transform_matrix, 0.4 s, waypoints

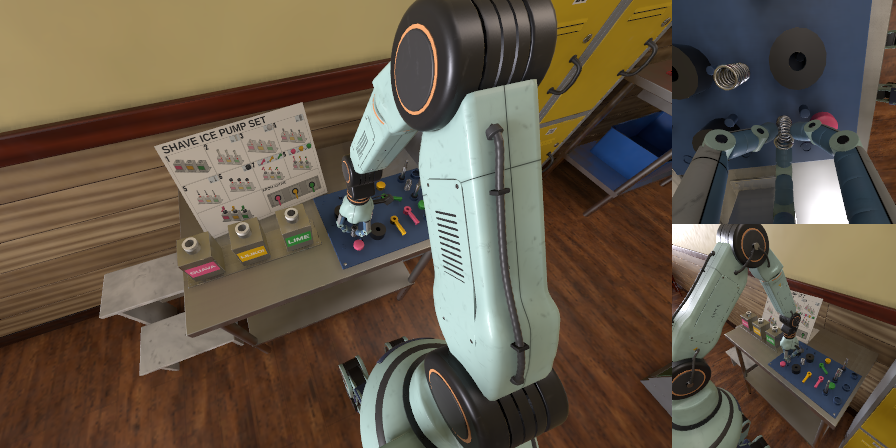R 409 -20 40, 0 0 -100, -78 62 0, 15, tips 0 -16 146, 14 8 146, -13 8 146. Base. Head -21 57. Camera 38 185 703, 51 -20 -84, -36 -93 0
matrix: -0.621 -0.784 0.003 0.409 -0.784 0.621 0.002 -0.020 -0.003 -0.002 -1.000 0.040; gripper: 0.015; thumb: 0.000 -0.016 0.146; index: 0.014 0.008 0.146; middle: -0.013 0.008 0.146
base: 0.000 0.000 0.000
head: -0.371 0.991

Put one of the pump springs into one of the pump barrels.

matrix: -0.621 -0.784 0.003 0.409 -0.784 0.621 0.002 -0.011 -0.003 -0.002 -1.000 0.090; gripper: 0.000; thumb: 0.000 0.001 0.137; index: -0.010 -0.005 0.131; middle: 0.009 -0.005 0.131
